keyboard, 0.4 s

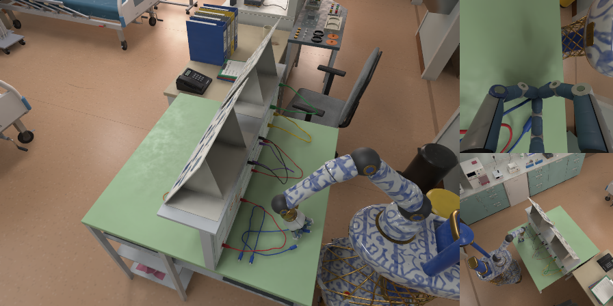R 311 1151 569, 48 87 4, 51 -24 -83, 4, tips 0 -4 133, 10 6 129, -12 8 132. Base. Camera 1185, 0 75 66, 100 0 0

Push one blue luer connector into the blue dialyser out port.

> d17 r1 w19 q16 l1 x4
